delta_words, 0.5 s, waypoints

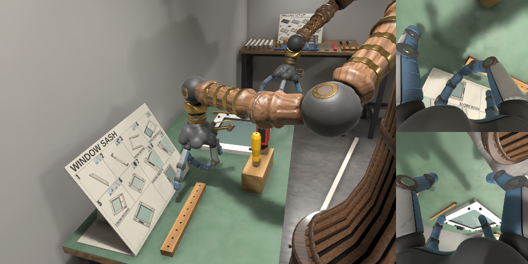R 372 573 1410, -27 95 -14, -29 -22 -93, 149, tips 0 -84 179, 85 0 179, 0 84 179, -84 0 179. L -27 580 851, 0 100 0, 80 0 -60, 2, tips 0 11 162, 121 0 175, 0 -11 162, -121 0 174. Base. Camera 653, -3 46 89, 100 6 0

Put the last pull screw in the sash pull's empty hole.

R down 1 away 1 tipaway 0 open 1t500500500i500500500m500500500r500500500 L right 19 up 28 away 120 ccw 11 close 2t500497498i500500500m500503498r500500500 B500500500
